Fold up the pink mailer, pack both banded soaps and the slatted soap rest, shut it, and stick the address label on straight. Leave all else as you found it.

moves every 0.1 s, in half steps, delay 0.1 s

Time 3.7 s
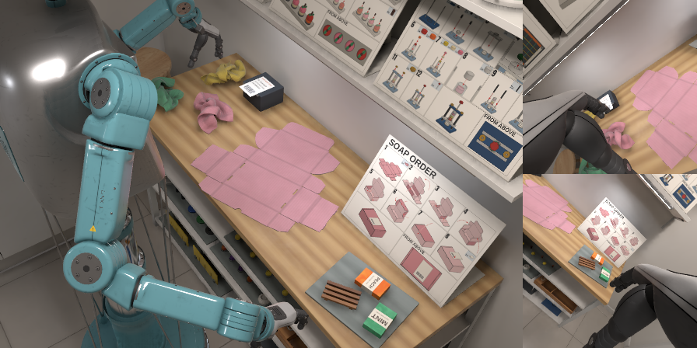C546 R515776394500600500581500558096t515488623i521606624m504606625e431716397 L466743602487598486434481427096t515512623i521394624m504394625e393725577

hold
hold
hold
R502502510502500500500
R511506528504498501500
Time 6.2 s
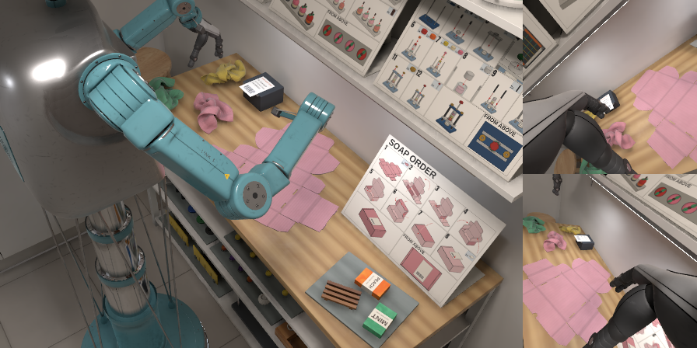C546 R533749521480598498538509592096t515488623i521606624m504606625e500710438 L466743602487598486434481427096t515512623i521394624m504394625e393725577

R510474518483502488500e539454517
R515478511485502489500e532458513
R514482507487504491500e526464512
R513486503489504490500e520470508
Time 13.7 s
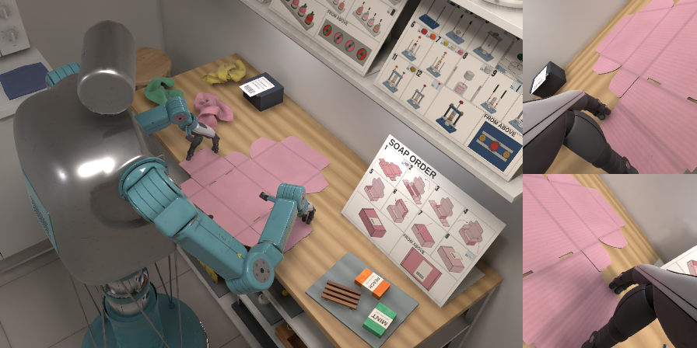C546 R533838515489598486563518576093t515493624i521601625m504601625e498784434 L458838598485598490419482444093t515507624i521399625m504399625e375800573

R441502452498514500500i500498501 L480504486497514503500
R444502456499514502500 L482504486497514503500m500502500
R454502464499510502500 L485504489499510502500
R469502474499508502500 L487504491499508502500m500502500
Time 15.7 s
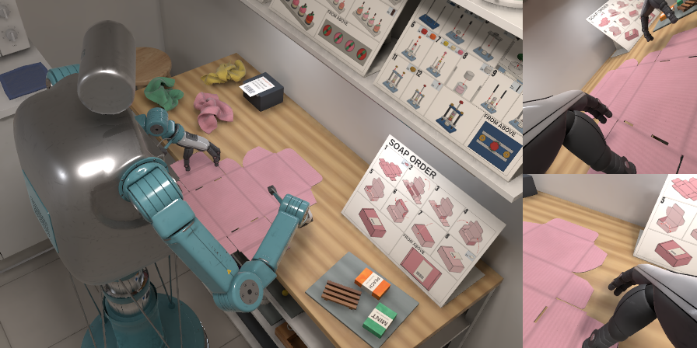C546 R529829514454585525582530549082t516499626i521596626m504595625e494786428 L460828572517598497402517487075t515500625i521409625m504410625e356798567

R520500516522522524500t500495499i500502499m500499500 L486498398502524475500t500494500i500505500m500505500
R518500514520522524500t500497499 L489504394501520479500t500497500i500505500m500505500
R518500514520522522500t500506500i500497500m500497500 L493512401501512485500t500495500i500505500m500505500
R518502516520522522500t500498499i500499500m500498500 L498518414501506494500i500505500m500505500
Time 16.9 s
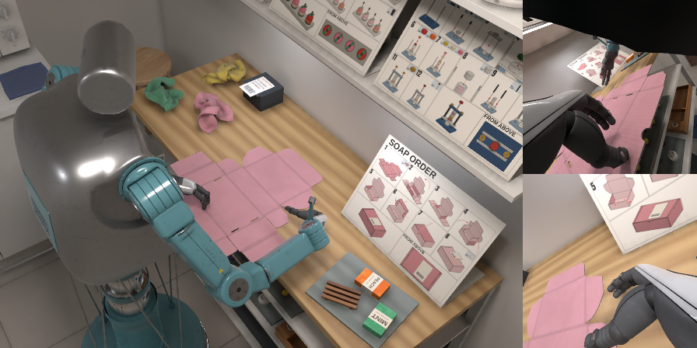C546 R540828527448532579577557529070t516505625i521590626m504590625e487793438 L458837536534594495406535504042t515482625i521425625m505424625e347797546

R514502517520522524500t500498500m500498500 L497518503t501483497i500512498m500507499
R514502517520522524500t500508500i500493500m500495499 L497524503t501477494i500516496m500509498
R514502517520524524500t500501500i501500500m499500500 L496524501t501483495i500513497m500509498
R515502519520524522500t500505500i500498500m500499500 L494524499t501487496i500510497m500508498
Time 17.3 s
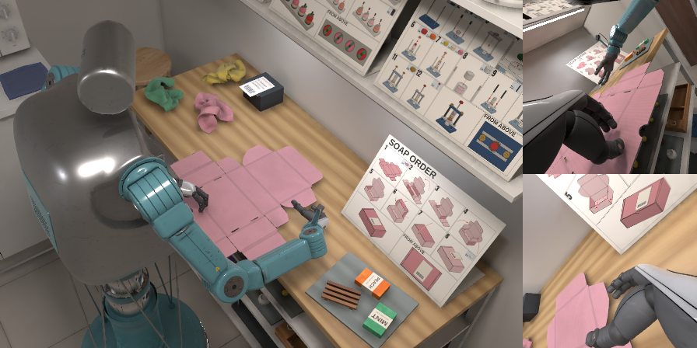C546 R543827531457511590571566526063t516508625i521587626m504586625e484796443 L457841537534594495406534504011t517462620i521440623m505433624e347797547

R509502522519520520500t500498500 L494524499t500496499i500505499m500506499
R495500540511512514500 L496516501t498517506i500489504m500497503
R477502559 Li500489504m499495503
R469502567 Lm499493503
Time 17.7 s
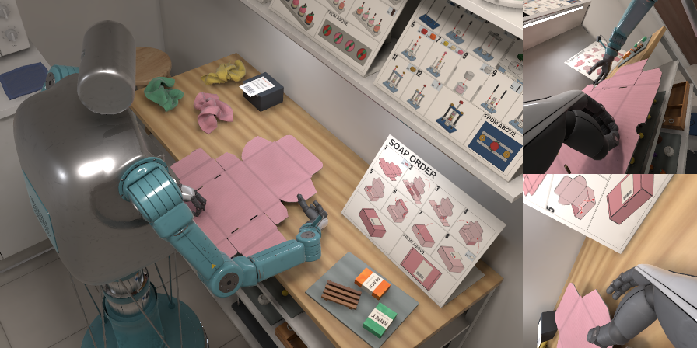C546 R544827538468496595565572525064t515508625i521587626m504586625e482797450 L456845537534594495406534504008t516462622i521440624m505437624e346796547

R467502569 Lt499508502m500497501
R467500569e500500525 Lm500499500
R470502565e510494514 L498498500500500498500t500499501i500503500m500504500
R483502539e510494508 L494492499498500484500t500495499i500502499m500502499
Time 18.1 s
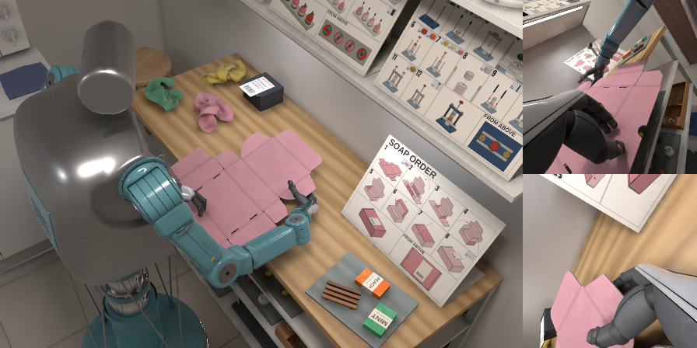C546 R537827553468496595565572525064t515507625i521586626m504586625e481797456 L456845537534594495406535504025t515473625i521434626m504432626e346796547

Re502498501 L490484500499500471500t501489498i500505499m500503499
R498500500 L493470504499500469500t502482495i500510497m500505498
L504456509498500474500t502483495i500510497m500505498
L531458519t502481492i499513495m500507497
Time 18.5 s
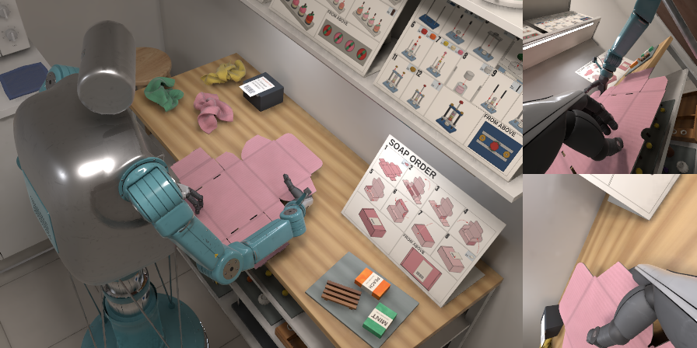C546 R535827556468496595565572525064t515507625i521586626m504586625e482797456 L455840537551586494414551503005t516460622i521442624m504437624e340794549

L554468528501500496500t499507503i500497502m500502501
L571480532i500497503
L576492533m500500502
L571508530t500502501i500499500m500499501
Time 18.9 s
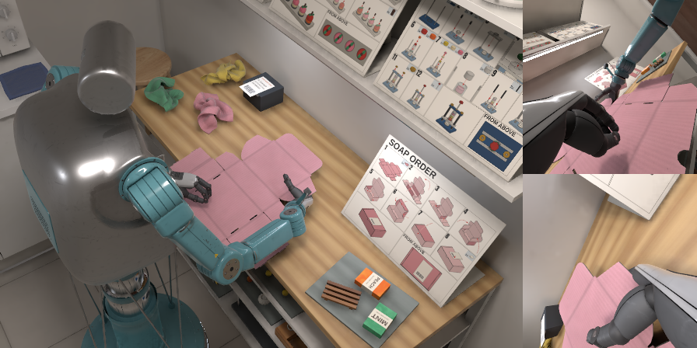C546 R535827556468496595565572525064t515507625i521586626m504586625e482797456 L467834543554584494416554503005t516461623i521441625m504440625e352799555

L561518523t500493498i500504498m500502499
L538526514t499500500i500501499m500499500
L517530504t500498500i500503500m500501500
L502532501t500496499i500504500m500502500
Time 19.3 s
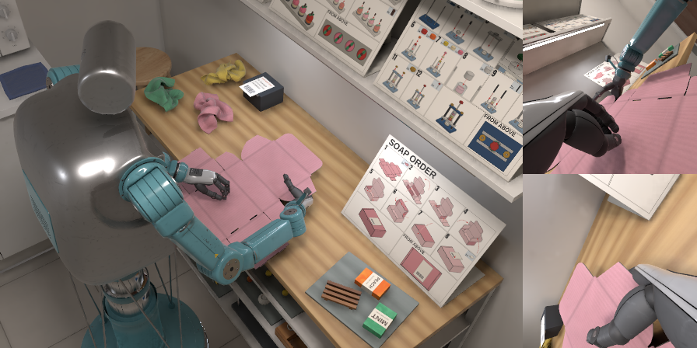C546 R536827556468496595565572525064t515507625i521586626m504586625e482797456 L478838547554584494416554503002t515460623i521443624m504441624e361802559

L494530501500500500500t501493497i500506498m500503499
L494526499t500497499i500505498
Lt499512504i500499500m500500501
Lt499514505i500499501m500498501
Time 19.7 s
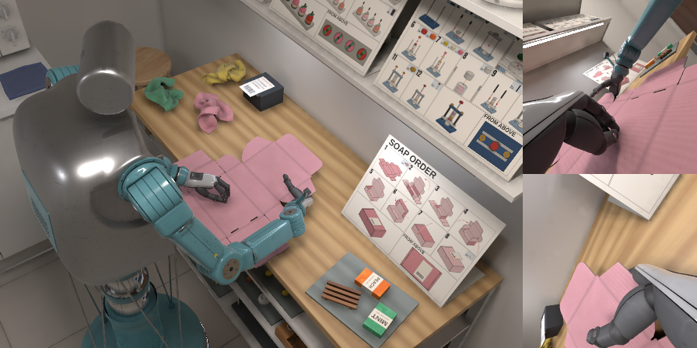C546 R535827556468496595565572525064t515507625i521586626m504586625e482797456 L478841548555583494417556503000t516452620i521443625m504443624e361801559

Lt500509504i499502500m500500501
R500496498502498500500t500498500i500501500m500501500 Lt500506503i499504499
R490478486504488493500i501502500 Lt499513505i500501500
R479460472509478486500t500497500i501503500m500503500 Lt499516505
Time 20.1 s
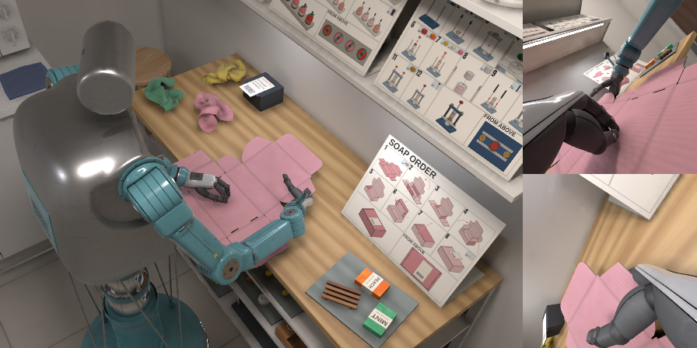C546 R534825555465495593565570529066t515506625i521587626m504587625e482797455 L478841547556583494417556503000t516452620i521442626m504442625e361801559

R479462470509476486500m500502500 Lt499518506
R488480484 Lt499520506
Lt499522506
Ri499499500 Lt499524506
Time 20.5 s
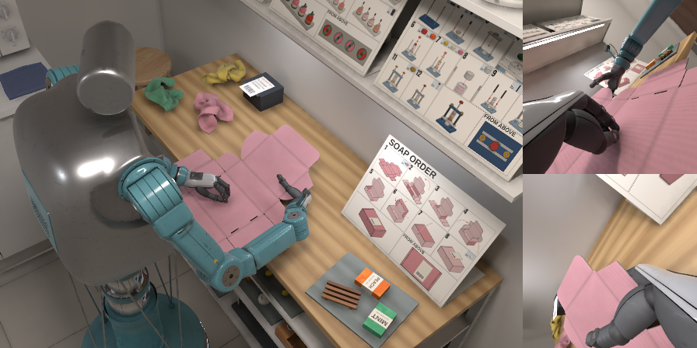C546 R531820551455494589566565538070t515505625i522591625m504589625e482797451 L478840547556583494417556503000t516453621i521442626m504443625e361801559

L502500500500500500500t499526506
Ri499498500 Lt499528506
L498508500t499527504
Ri500498500 Lt498524503
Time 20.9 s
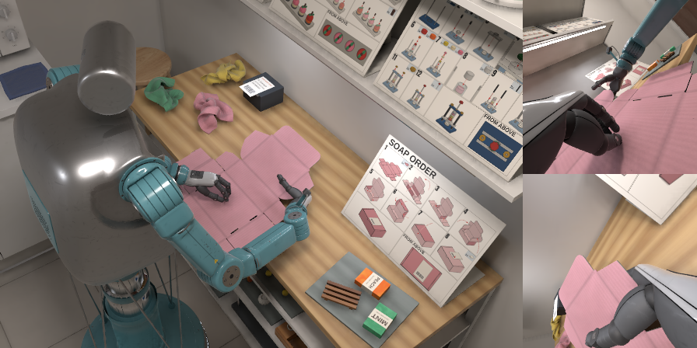C546 R531820551455494589566565538070t515504625i521590625m504589625e482797451 L479838547557582493418557503003t516461624i521443626m504443625e361801559

Lt498524503
hold
R495494497501496498500 L492524502501500506500t498523503
R487482487504486491500 L488536503502500510500
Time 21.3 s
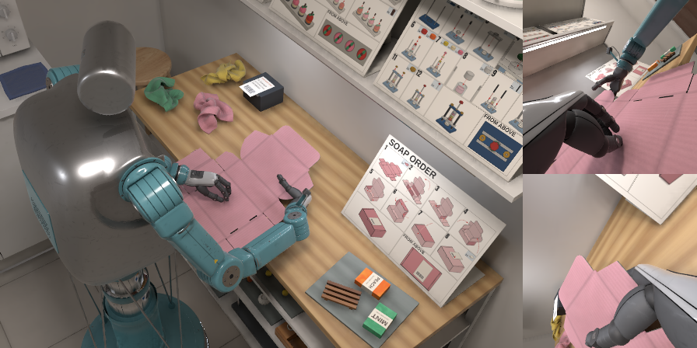C546 R531820551454493588566564539070t515504625i521589625m504589625e482797450 L479838547557582493418557503005t516462624i521443626m504443625e361801559

R476476479505478486500t500499500m500501500 L487542505503500512500t497524503
R471474472506472484500i501500500 L491540504
R467476467506468484500t500498500i501500500m500502500 Lt496530505
R465478465506468482500m500502500 L494532501t495532506
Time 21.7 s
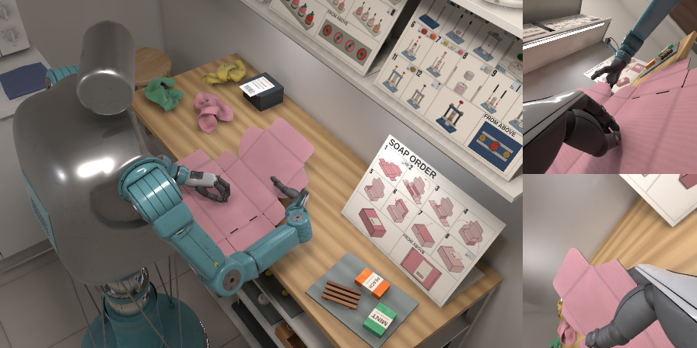C546 R524814544437496578564555554072t515504625i522592625m504590625e484796446 L478840548555583494417555503000t518457621i521443626m504443625e361801559

R465482465506468482500t500498499i499499500m500502500 Lt494534506
R467486467508468482500m500501500 Lt494535505
R470492470508468482500t500498500i499499501m500501500 Lt493536504
R475498473508468482500 Lt493536504
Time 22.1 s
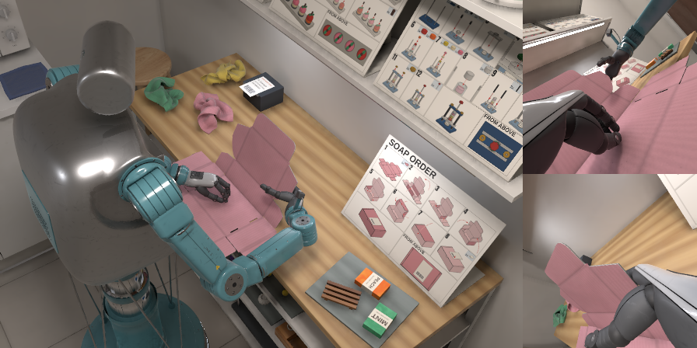C546 R516812537421502561556543571077t515502624i521593625m504594625e486795442 L478840548555583494417555503000t517458623i521443626m504443625e361801559

R475504473508468482500i499500501m500501500 Lt493537504
R475506473508470482500 Lt493537503
R476510475508470480500t500499500i499500500 Lt493538502
R478512476508470480500
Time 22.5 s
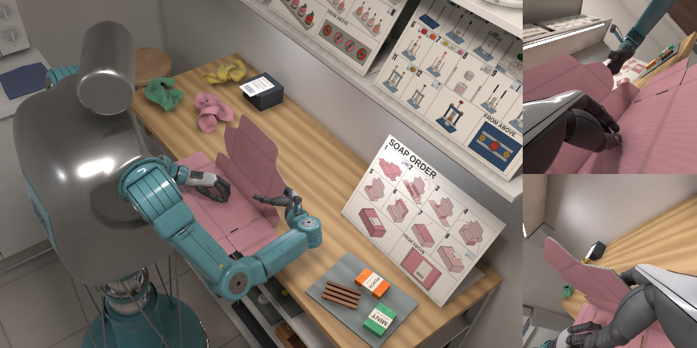C546 R510813530410511543544531584080t515500625i521595626m505596625e488793442 L478839548555583494417556503001t516459623i521443626m504443625e361801559

R480514478509472477500t500498500m499499500 Lt493539502
R481516480511474477500 Lt493538503
R481520480511476477500i500501500
R481522480510476475500t500499500 Lt493537503
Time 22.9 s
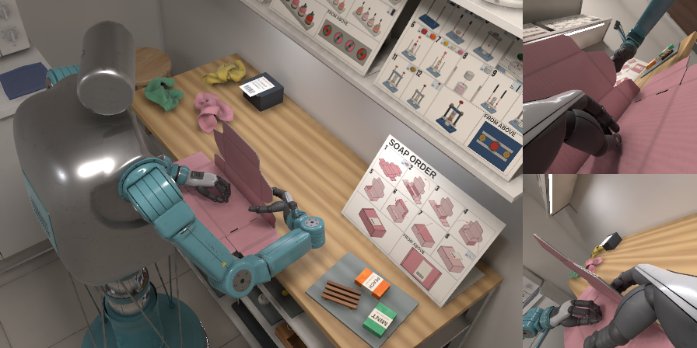C546 R506817525407524527531517593083t515498625i521595625m504597625e490792443 L478839547555583494417556503002t516460623i521443626m504443625e361802559

R478524478512476474500
R476528477515476476500
R476530479514480480500m499498501
R486520483507488488500 Lt493538503
